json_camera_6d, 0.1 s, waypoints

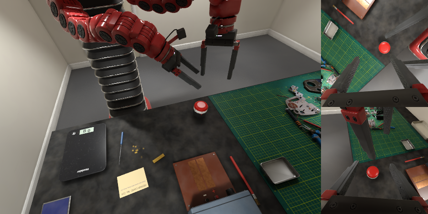R 135 -109 542, 80 45 40, -10 76 -65, 80. L 195 -118 509, 11 79 61, -85 -24 47, 80. Camera 1356, -5 -65 -76
{"right": {"position": [0.135, -0.109, 0.542], "rotation": [0.594, -0.474, -0.650, -0.101, 0.757, -0.645], "gripper": 0.080}, "left": {"position": [0.195, -0.118, 0.509], "rotation": [-0.513, 0.568, -0.644, -0.851, -0.241, 0.466], "gripper": 0.080}}

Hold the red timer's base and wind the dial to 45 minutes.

{"right": {"position": [0.137, -0.101, 0.551], "rotation": [0.594, -0.474, -0.650, -0.102, 0.757, -0.645], "gripper": 0.080}, "left": {"position": [0.195, -0.110, 0.518], "rotation": [-0.519, 0.566, -0.640, -0.848, -0.246, 0.470], "gripper": 0.080}}
